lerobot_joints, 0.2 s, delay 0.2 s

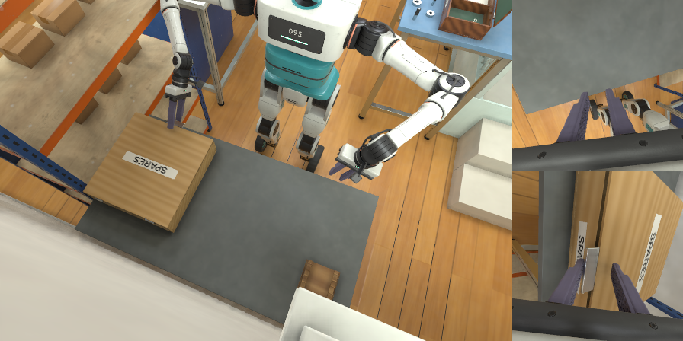R joints 84 85 -109 122 -143 41 -29, 494 -372 904, 67 4 -74, 74 4 67, 48. L joints 105 63 -102 92 -70 85 27, 474 319 1013, -1 -26 -97, 0 -97 26, 30. Torso joints 394. Base. Camera 962 261 1983, -36 -19 -91, -44 90 -2
{"right_j1.pos": 84.4, "right_j2.pos": 84.6, "right_j3.pos": -109.4, "right_j4.pos": 122.4, "right_j5.pos": -143.0, "right_j6.pos": 40.7, "right_j7.pos": -29.5, "right_grip.pos": 38, "left_j1.pos": 104.6, "left_j2.pos": 63.2, "left_j3.pos": -101.5, "left_j4.pos": 91.9, "left_j5.pos": -70.0, "left_j6.pos": 85.0, "left_j7.pos": 27.5, "left_grip.pos": 23, "t1.pos": 393.6, "forward.pos": 0.0, "left.pos": 0.0, "turn_left.pos": 0.0}

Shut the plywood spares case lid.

{"right_j1.pos": 90.1, "right_j2.pos": 83.8, "right_j3.pos": -116.8, "right_j4.pos": 121.9, "right_j5.pos": -145.1, "right_j6.pos": 39.5, "right_j7.pos": -27.0, "right_grip.pos": 37, "left_j1.pos": 104.7, "left_j2.pos": 63.2, "left_j3.pos": -101.5, "left_j4.pos": 91.9, "left_j5.pos": -69.9, "left_j6.pos": 85.0, "left_j7.pos": 27.5, "left_grip.pos": 23, "t1.pos": 393.1, "forward.pos": 0.0, "left.pos": 0.0, "turn_left.pos": 0.0}
